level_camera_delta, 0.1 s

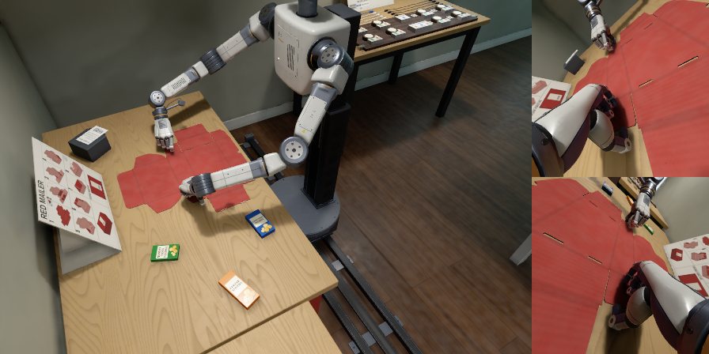R -439 1041 1230, 3 99 -11, 30 -12 -95, 28, tips 16 17 107, 16 76 107, 6 44 75, -10 40 66, -22 39 60. L -286 1041 933, -7 99 9, 61 12 -78, 28, tips 15 -17 107, 16 -76 107, 6 -44 74, -10 -40 66, -22 -39 60. Base. Camera 1041, -1 71 71, 100 1 0

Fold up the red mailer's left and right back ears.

R501489498500500500499t500501500i500500500m500500500r500500500l500500500 L499490503500500500499t501499500i500500500m500500500r500500500l500500500 B500500500
